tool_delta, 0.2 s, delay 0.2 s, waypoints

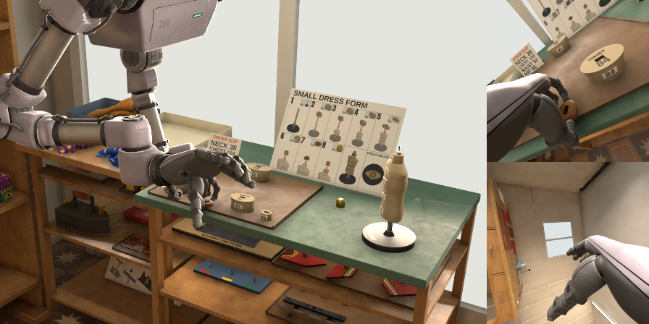R -28 495 1028, 41 32 -85, 75 -65 12, 96, tips 15 -12 123, 26 105 124, 5 106 125, -16 106 122, -40 102 103. L -98 885 1803, 1 100 0, -41 0 -91, 20, tips 15 -22 108, 23 -71 109, 5 -44 68, -11 -40 61, -27 -38 55. Base. Camera 896, 1 38 93, 100 -2 0

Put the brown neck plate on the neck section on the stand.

R500500500501500500500t500500500i500500500r500500500 L500500468500500500485t501494499i500506498m500500496r500499496l500499497 B500500500
